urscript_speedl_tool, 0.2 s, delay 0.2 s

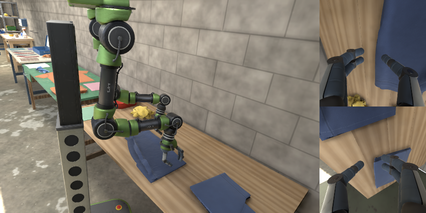R 133 702 905, 39 92 4, 81 -37 45, 40, tips 0 -29 146, 12 28 147, -12 28 147. L 83 726 1266, 32 94 12, -79 34 -51, 40, tips 0 29 145, 12 -28 147, -12 -28 147. Base. Camera 850, 3 39 92, 100 -7 0

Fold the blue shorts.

speedl(in_tool([0.028, -0.040, -0.003, 0.15, 0.04, 0.51]), a=5) # right
rq_move(174) # right
set_thumb([0.000, 0.000, 0.000]) # right
set_index([0.000, 0.000, 0.000]) # right
set_middle([0.000, 0.000, 0.000]) # right
speedl(in_tool([0.088, 0.020, 0.013, -0.08, -0.07, -0.64]), a=5) # left
rq_move(174) # left
set_thumb([0.000, 0.000, 0.000]) # left
set_index([0.000, 0.000, 0.000]) # left
set_middle([0.000, 0.000, 0.000]) # left
set_base([0.000, 0.000, 0.00])
